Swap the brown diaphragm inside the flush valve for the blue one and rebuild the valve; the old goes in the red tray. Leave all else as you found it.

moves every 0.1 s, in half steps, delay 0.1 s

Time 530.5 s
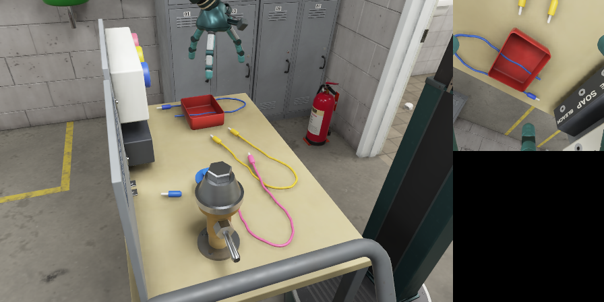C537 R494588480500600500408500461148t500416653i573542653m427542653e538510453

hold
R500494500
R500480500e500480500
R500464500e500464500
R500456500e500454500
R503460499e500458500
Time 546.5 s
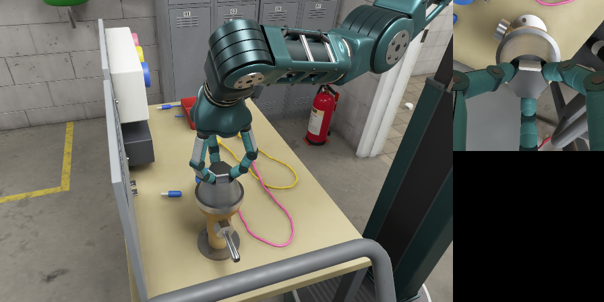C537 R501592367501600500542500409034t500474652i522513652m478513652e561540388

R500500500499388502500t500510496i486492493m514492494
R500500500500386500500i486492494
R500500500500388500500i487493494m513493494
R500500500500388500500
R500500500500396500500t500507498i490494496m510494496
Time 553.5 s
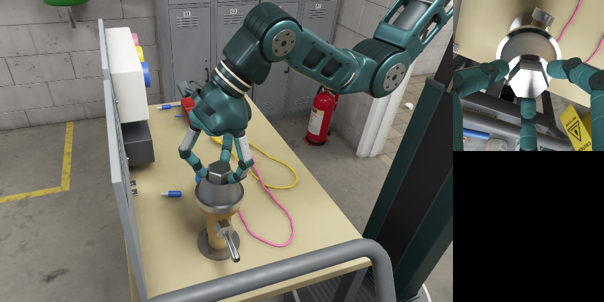C537 R501592367500600499597500526046t500468652i527516652m473515652e572558402

R500500500501584498500t500498500m498501500
R498500499502606501500m498501501
R499500497502612501500t500499501
R499500497502612501500
R498500499500612500500t500501500i498499500m502499500
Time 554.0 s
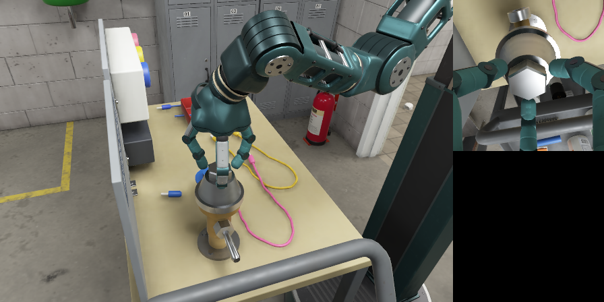C537 R501592367501600499585499447051t500466652i529517652m471517653e569553395

R500500500500612500500t500507500i493496500m507496500
R499498502500604500500t500509500m507496500
R499498502503564499500t500505499i496497499m506497498
Rt500509497i489494496m512493495
R500500500500502500500t500514494i482490491m518489491
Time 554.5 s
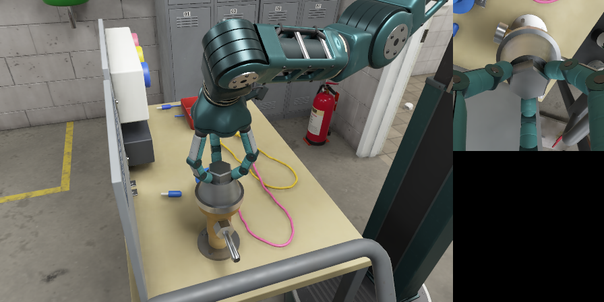C537 R501592367500600500521500402039t500472652i524514652m476514652e559538387

R500498500499492502500i482490491m518489491
R500498500499456502500t500514494
R500498500498416499500
R500498500500394500500
R500498500499388502500
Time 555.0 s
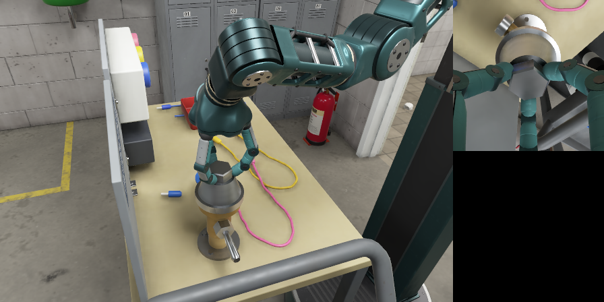C537 R501592367501600500558499419036t500474652i523513651m477513652e563544389

R500498500499386502500
R500498500500388500500
R500498500500388500500
R500498500499398502500t500510496i487493494m513493494
R500498500499436502500t500503499i495497498m505497498
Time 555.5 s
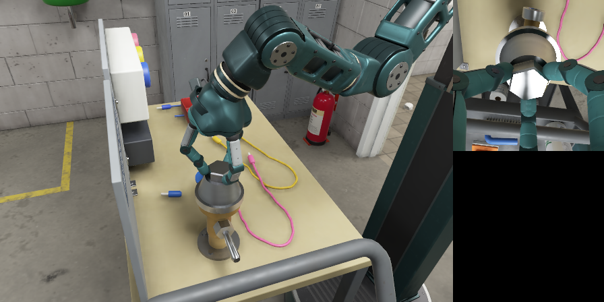C537 R501592367501600500600499508036t500474652i523513651m477513652e571556399

R500498500500476500500t500499500i501500500m499500500
Rt500499500
Rt500498500i501501500m499501500
Rt500498500i501501500m498501500
R502500501500508500500t500496500i503502500m497502500
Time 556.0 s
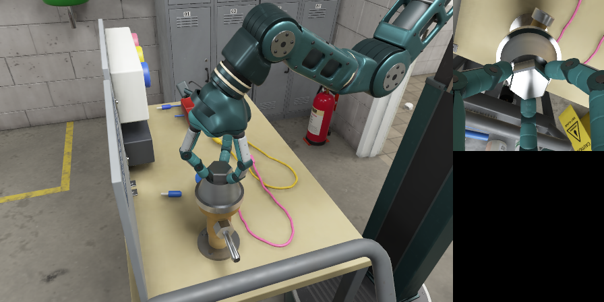C537 R501592367500600500596500527041t500471652i525515652m475514652e572558401

R502500501500546500500t500497500
R502500501500584500500t500497500m497501500
R499500497500606500500i502501500m498501500
R499502497501610498500
R498500499500612500500t500499500m499501500
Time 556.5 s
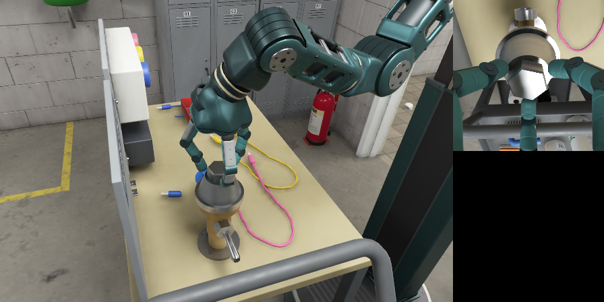C537 R501592367501600499590499456049t500467652i528516652m472516652e569553394

R500498500502612501500t500502500i498499500m502499500
R500498500503612499500t500507500i493496500m507496500
R498498499501604498500t500503500i499499500m502499500
R497500501500564500500t500503499i495497498m505497498
Rt500507497i490494495m511494495
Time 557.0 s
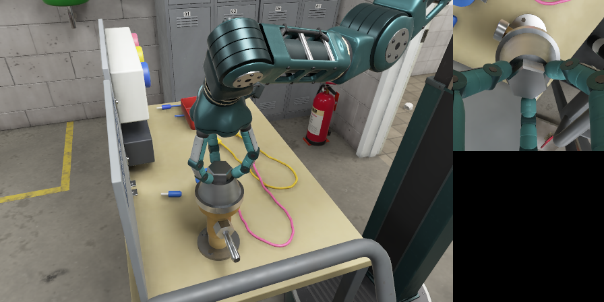C537 R501592367501600500525500403042t500471652i525515652m475515652e560539387

R502500501500502500500t500516494i481489491m519489491
R500498500500492500500i482490493
R500498500500456500500t500512496
R500498500499414502500
R500498500499392502500m516491493
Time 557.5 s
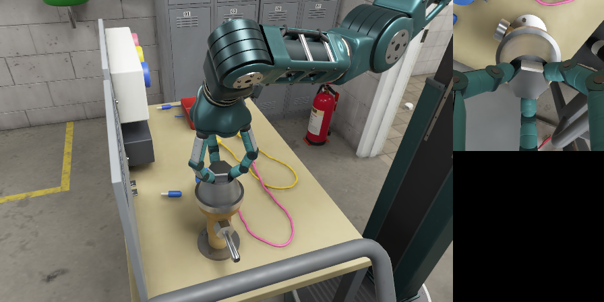C537 R501592367501600500542500409035t500474651i522513651m478513651e561540388

R500498500500388500500
R500498500500388500500
R502500501499388502500
R502500501499388502500
R500498500499398502500t500509497i487493495m513493495
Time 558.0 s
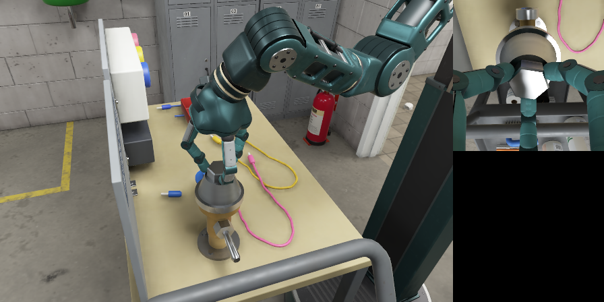C537 R501592367500600500599500488035t500474651i522513651m478513651e571555397

R500498500500434500500t500503499i496498499m504498499
Rt500499500i501500500m499500500
Rt500499500i501501500
Rt500498500i501501500m499501500
Rt500498500i502501500m498501500
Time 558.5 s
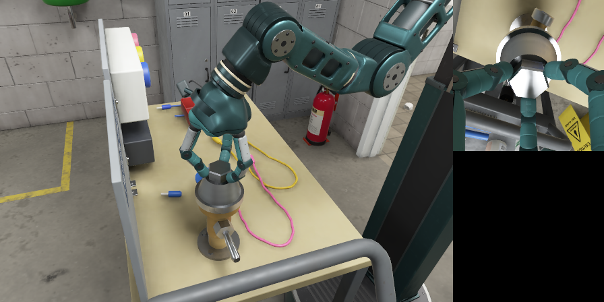C537 R501591367500600500596500527040t500472652i525514652m476514652e572558401

Rt500496500i503502500m497502500
Rt500498500
Rt500498500m497502500
R500502500500506500500t500498500i502501500
R500502500500544500500t500498501m498501501
R502500501500584500500t500498501m498501501
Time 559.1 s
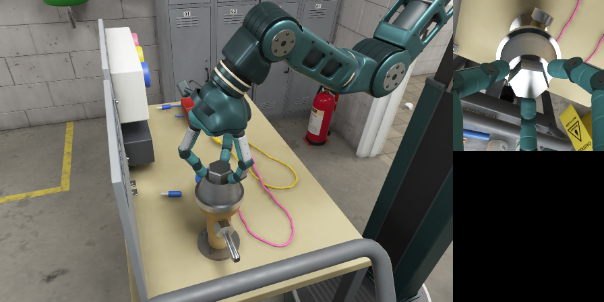C537 R501592367500600500597500525047t500468652i528516652m472516652e572558401

R500498500500606500500i501501501
R500500500500612500500
R498500499502614501500
R498500499503612499500t500503500i497499500m503498500
R498500499500610500500t500509500i492496500m508496500
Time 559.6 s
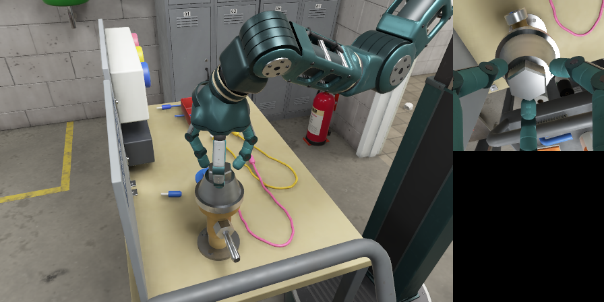C537 R501592367500600499579499439051t500466653i529517653m471517653e568550393

R498498499500604500500t500502499i497498499m502499499
R499498502500564500500t500507498i491495497m509495497
Rt500501500i496498500m504498500
R500500500500502500500t500506499i493496498m507496498
R500500500500492500500t500511496i486492494m514492494
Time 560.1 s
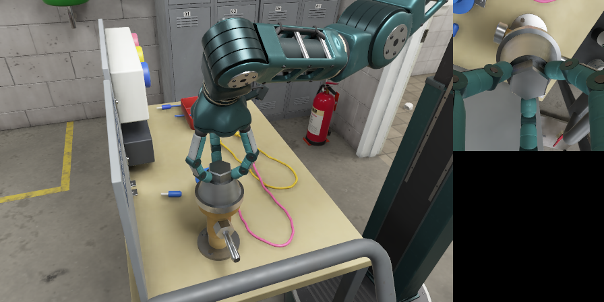C537 R501592367500600500522500402040t500472652i524514652m476514652e559538387

R500502500500456500500t500516494i480488490m520488490
R500500500500416500500t500513495i483490492m517490492
R500500500500394500500t500509496i487492494m513493494
R500500500500388500500t500511496i485491493m515492494
R502500501499386502500t500510496i486492494m514492494
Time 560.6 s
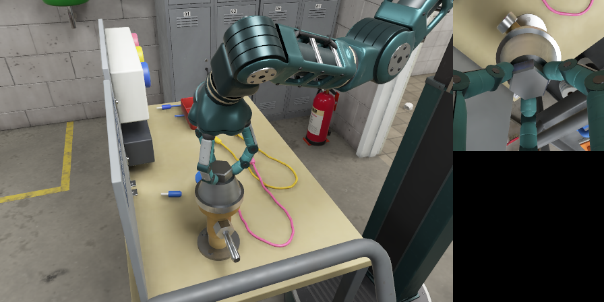C537 R501592367501600500567499425037t500474652i523513652m477513652e565547391

R502500501499388502500m513493495
R502500501500388500500m514492494
R500500500500396500500t500508497i488494495m511494495
R500500500499436502500t500503499i496498499m504498499
R500500500499476502500t500499500i501500500m499500500
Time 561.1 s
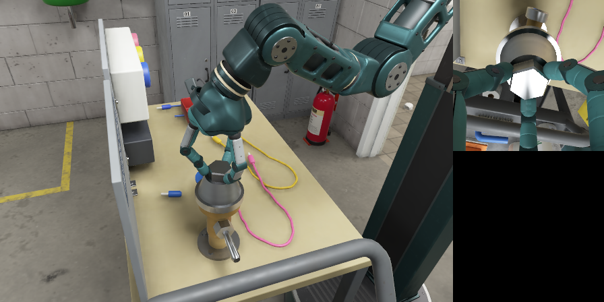C537 R501592367501600500599499516037t500474652i523513652m477513652e572557400

R500500500t500499500
Rt500498500i501501500m499501500
Rt500498500i502501500m498501500
R501500503500510500500t500495500i504502500m496502500
R501500503501546498500i504502500m496502500
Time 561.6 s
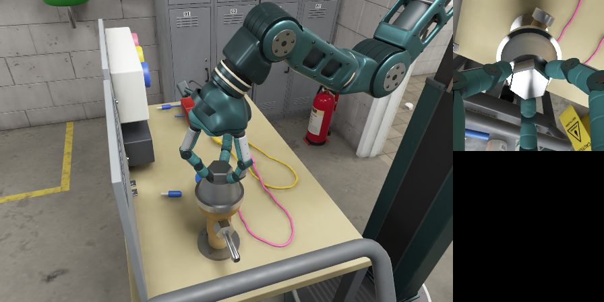C537 R501592367500600500596500527042t500471652i526515653m475515652e572558401

R500500500501584498500
R499500497500604500500
R499500497500610500500
R499500497502612501500t500499500
R498498499502612501500t500502500i497498500m502499500
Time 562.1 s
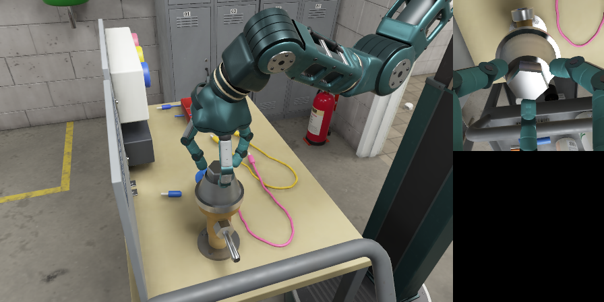C537 R501592367501600499590499457050t500467652i529517653m471517652e569553395

R500498500500612500500t500508500i492496500m507496500
R499498502500604500500t500504501i498499500m502499500
R499500502501564498500t500504499i493496498m507496498
Rt500510496i486492494m514492494
R500500500500502500500t500516494i479488491m521488491
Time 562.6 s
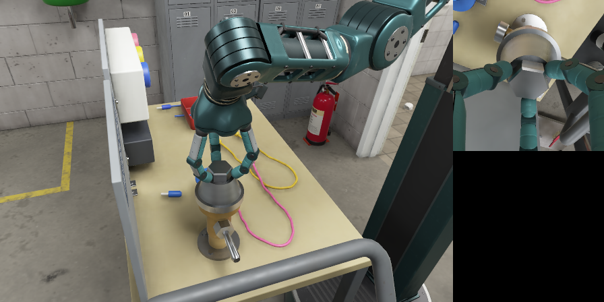C537 R501592367500600500523500403040t500472652i525514652m475514652e559538387

R500498500500492500500i481489491
R500498500500456500500t500512495
R500498500500416500500
R500498500499392502500
R500498500499386502500
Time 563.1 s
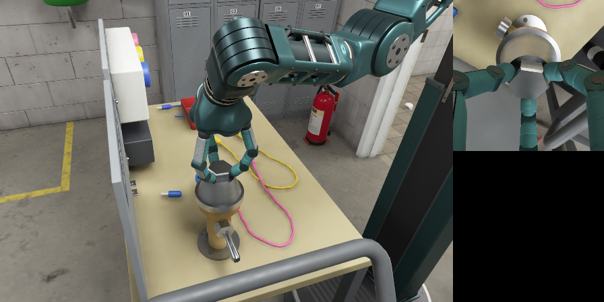C537 R501592367501600500550500413034t500475651i522513652m478513652e563543389

R500498500499386502500
R500500500500388500500
R500498500500390500500
R500498500500398500500t500509497i486492494m514492494
R500498500499436502500t500503499i495497498m505497498
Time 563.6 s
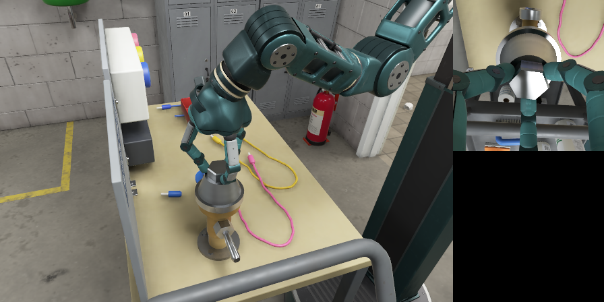C537 R501592367501600500600499498034t500475651i522513652m478513652e571556399

R502498501499476502500t500499500i501500500m499500500
Rt500499500
R500500500t500498500i501501500m499501500
Rt500498500i502501500m498501500
Rt500495500i505503500m495503500
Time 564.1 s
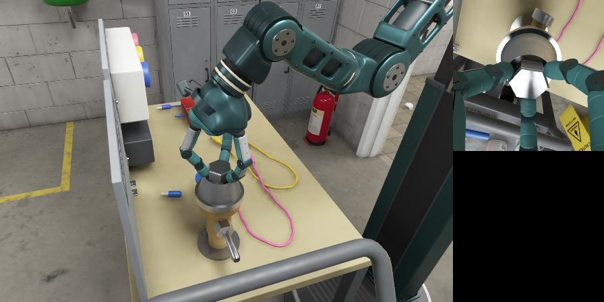C537 R501591367500600500596500527039t500472652i524514652m476514652e572558401

hold
Rt500496500
R500500500500506500500
R502500501501544498500t500499501
R503500499501584498500t500499501
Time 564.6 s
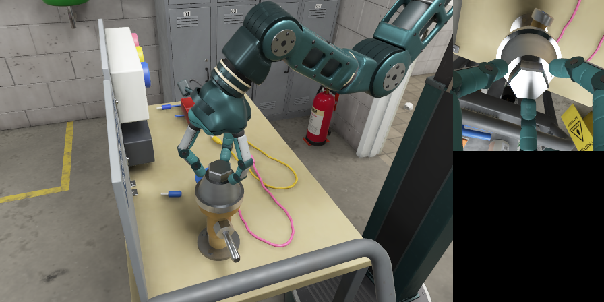C537 R501591367500600500598500522050t500467652i529517652m471517652e572558401

R501500498500606500500
R498500499502610501500
R498500499502612501500
R498500499500614500500t500503500i498499500m502499500
R498500499500612500500t500509500i493496500m507496500
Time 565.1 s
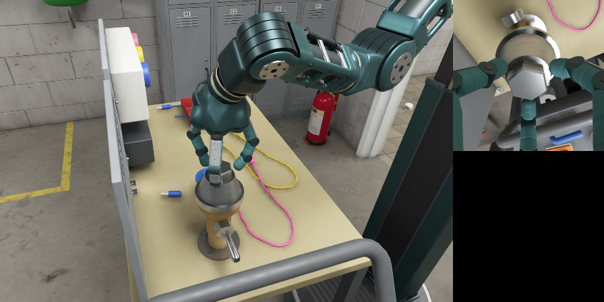C537 R501592367500600500573499431051t500466653i529517652m471517652e568550393

R498498499500604500500t500504500i498499500m502499500
R499498502503564499500t500505498i493496498m507496498
Rt500510496i487493495m513493495
R500500500500502500500t500516494i480489491m520489491
R500498500499492502500
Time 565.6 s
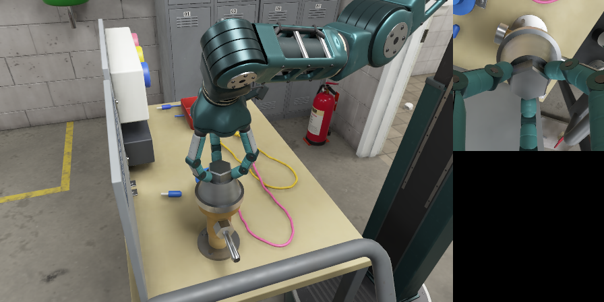C537 R501592367501600500521500402038t500473652i524514652m476514652e559537387

R500498500497456501500
R501498498498416499500
R501498498500392500500
R503498499499388502500
R502498501499388502500
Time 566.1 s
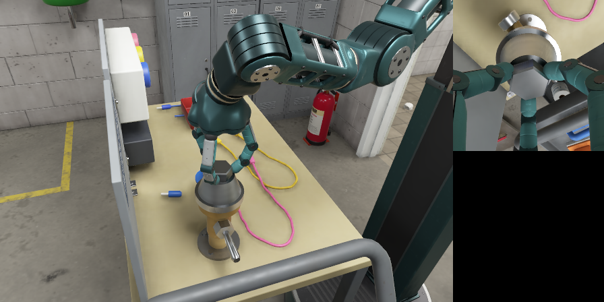C537 R501592367501600500574499433037t500474652i523514652m477513652e565547391

R502498501500388500500
R502498501500388500500
R502498501499396502500t500510496i486492494m514492494
R502498501499434502500t500503499i495497499m505497499
Rt500499500i501500500m499500500
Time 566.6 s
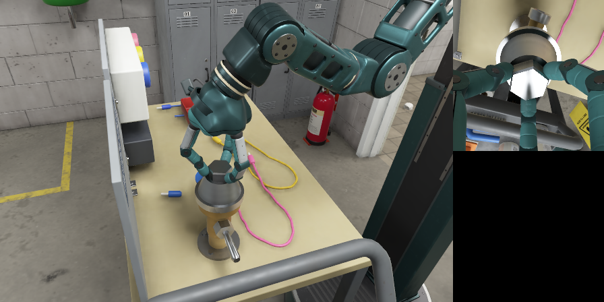C537 R501591367500600500597500522037t500474652i523514652m476514652e572557400

Rt500499500
Rt500499500i502501500m499501500
Rt500498500i502501500m498501500
R500500500498508499500t500496500i503502500m497502500
R502500501498544499500
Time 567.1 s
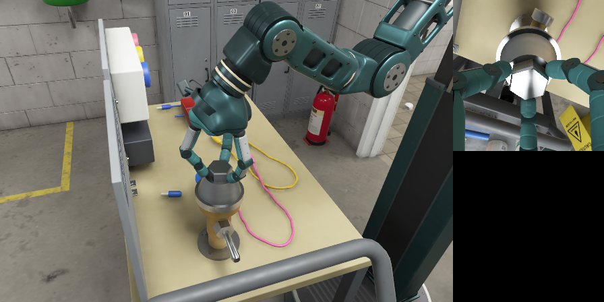C537 R501591367500600500597500526043t500470652i526515652m474515652e572558401

R502500501501584498500
R501500498501604498500t500498500i502501500m498501500
R499500497502610501500
R499500497502612501500
R498500499502614501500t500503500i498499500m502499500
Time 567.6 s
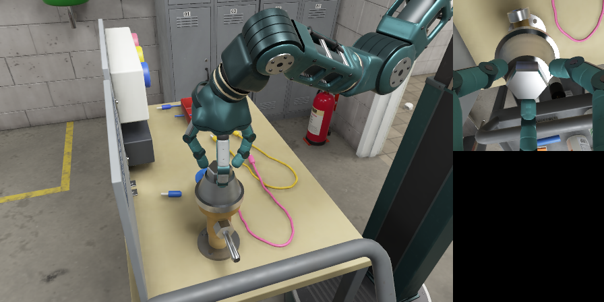C537 R501591367501600500585499448050t500466652i529517652m471517652e569553395

R497500501500612500500t500508500i493496500m507496500
R497498501500602500500t500501500i498499500m502499500
R499498502501566498500t500506498i492495497m508495497
Rt500512496i485491494m515491494
R500500500500502500500t500516494i481489491m519489491
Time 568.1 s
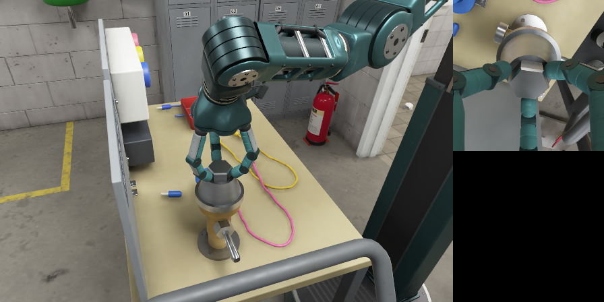C537 R501591367501600500521500402038t500472651i523514651m476514651e559538387

R500498500499492502500
R500500500499454502500i483490492
R500500500500414500500
R501498498500394500500m517490492
R501498498500388500500
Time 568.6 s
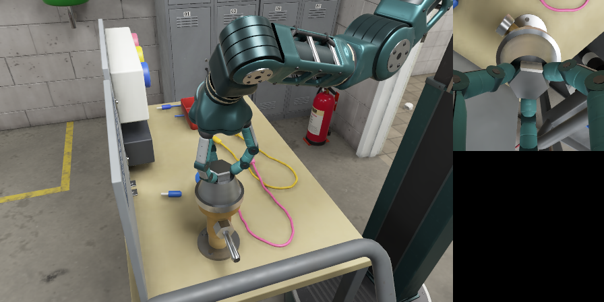C537 R501591367501600500559499419034t500475651i522513651m478513651e563544389

R500498500499386502500
R502500501499388502500
R502498501499388502500
R502498501500396500500t500509497i487493495m513493495
R500498500500436500500t500503499i496498498m505497498
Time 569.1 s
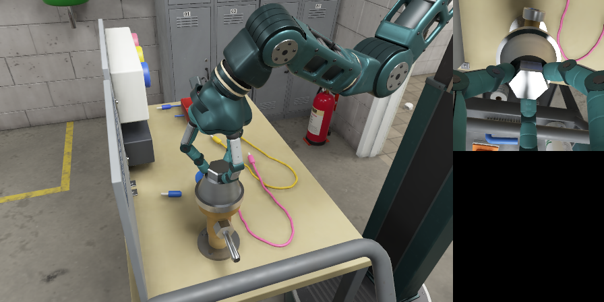C537 R501591367500600500600500508034t500475651i522513651m478513651e571556399

R502498501500476500500t500499500i501500500m499500500
R502500501t500499500
Rt500498500i501501500m499501500
Rt500498500i502501500m498501500
Rt500497500i503502500m497502500
hold
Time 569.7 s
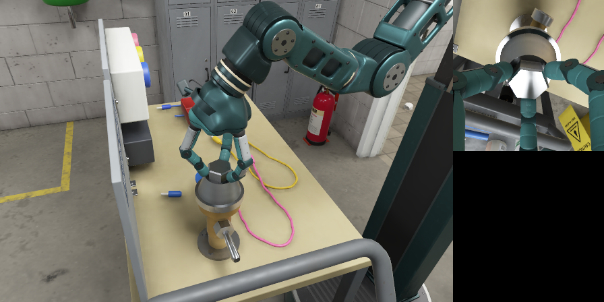C537 R501591367500600500596500527040t500472651i524514651m475514652e572558401

Rt500497500i503502500m497502500
R500500500500508500500t500497501
R500500500500544500500t500497501i502501501m498501501
R501500498500584500500i502501501
R499498497500606500500
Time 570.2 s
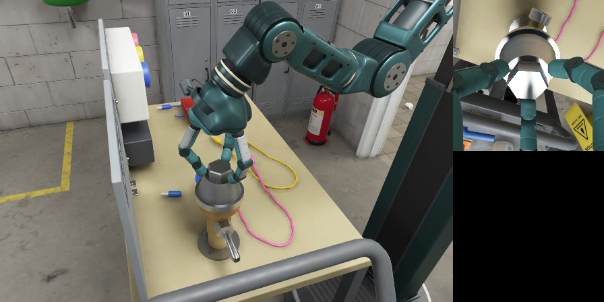C537 R501591367501600500600499505049t500467652i528516652m471517652e571556399

R499500497500610500500t500499500
R498500499500612500500
R498500499502612501500t500503500i498499500m503499500
R498498499502612501500t500509500i493496500m507496500
R500498500500602500500t500501500i498499500m502499500
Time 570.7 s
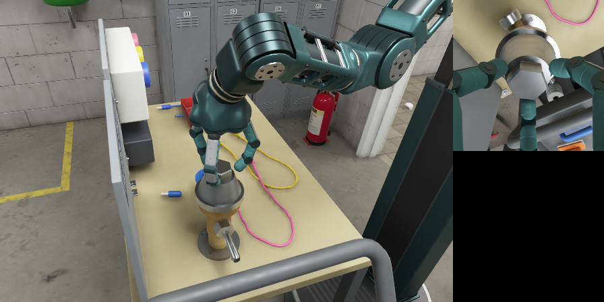C537 R501591367501600499565499424050t500467652i529517652m471517653e565547391

R499498502500566500500t500506498i491495497m509495497
Rt500501500i497498500m503498500
Rt500501500i498499500m502499500
R500498500500492500500t500506498i491495497m509495497
R500500500500454500500t500513495i484491492m517490492
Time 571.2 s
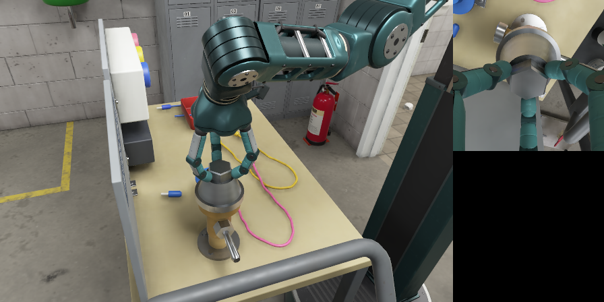C537 R501591367500600500521500402041t500471653i525514653m475514653e559538387

R500500500500414500500t500515494i481489491m520489490
R502500501500394500500
R502500501500390500500m516491492
R501498503500388500500
R501498503500386500500
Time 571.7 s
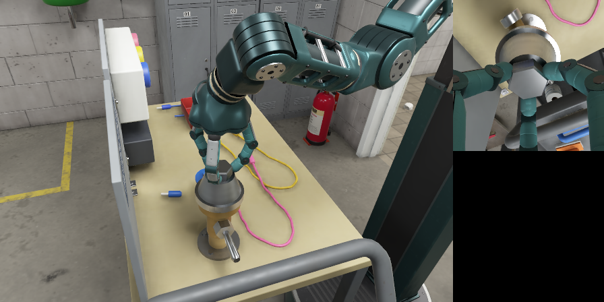C537 R501591367501600500580499440036t500473651i523513652m478513651e568550392

R499498502499388502500
R499498502499396502500t500510496i487492494m512493494
R499498502499434502500t500503499i495497498m504497498
Rt500499500i501500500m499500500
Rt500499500
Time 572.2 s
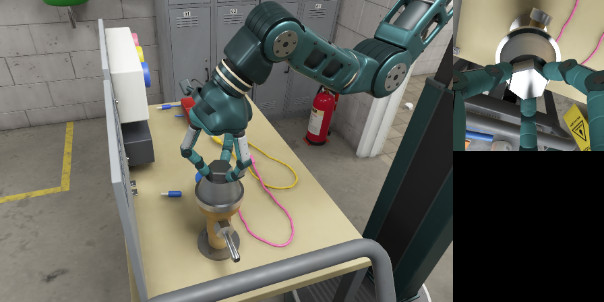C537 R501591367500600500596500527037t500473652i523513652m477513652e572558401

Rt500498500i502501500m499501500
Rt500498500i502501500m499501500
R500500500498508499500t500496500i503502500m497502500
R502500501499544497500t500498500
R503502499501584498500m499501500
